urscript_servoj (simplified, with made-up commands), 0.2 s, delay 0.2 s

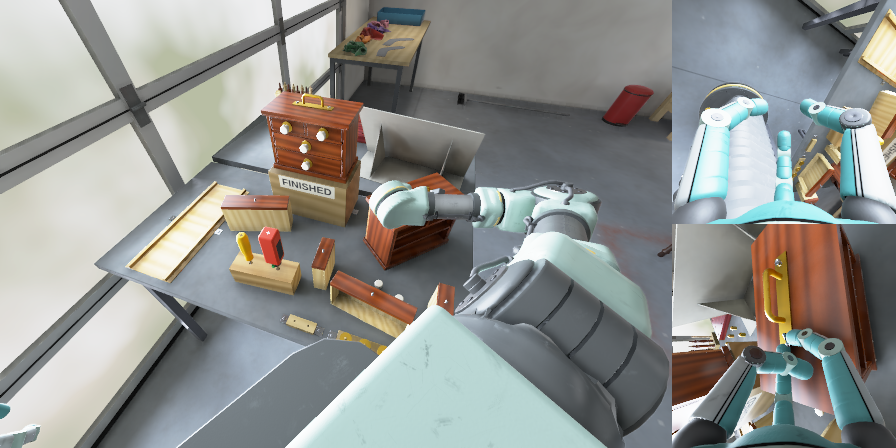R joints 10 72 -29 126 58 -126 -32, 393 -556 1001, 35 -71 -61, -27 55 -79, 16, tips 0 24 114, 10 6 147, -10 5 147. L joints 60 66 -60 136 105 -104 -88, 405 269 1050, 28 -14 -95, 95 -8 29, 43, tips 0 30 147, 26 -15 147, -26 -15 147. Torso joints 475. Base. Head -40 47. Camera 86 -51 1511, 52 -44 -73, -64 -77 0
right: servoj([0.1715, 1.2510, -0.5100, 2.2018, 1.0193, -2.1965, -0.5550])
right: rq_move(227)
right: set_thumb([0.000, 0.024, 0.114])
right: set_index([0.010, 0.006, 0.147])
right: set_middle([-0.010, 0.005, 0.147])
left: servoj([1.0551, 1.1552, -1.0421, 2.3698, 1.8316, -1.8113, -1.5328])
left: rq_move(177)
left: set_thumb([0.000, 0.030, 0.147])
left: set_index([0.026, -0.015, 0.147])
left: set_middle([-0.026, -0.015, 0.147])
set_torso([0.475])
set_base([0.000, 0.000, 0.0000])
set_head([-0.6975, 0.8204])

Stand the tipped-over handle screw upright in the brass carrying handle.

right: servoj([0.1730, 1.2565, -0.5064, 2.2055, 1.0282, -2.1999, -0.5538])
right: rq_move(231)
right: set_index([0.008, 0.007, 0.146])
right: set_middle([-0.007, 0.006, 0.146])
left: rq_move(178)
left: set_thumb([0.000, 0.029, 0.146])
left: set_middle([-0.026, -0.015, 0.146])
set_base([0.000, 0.000, -0.0001])
set_head([-0.6965, 0.8204])
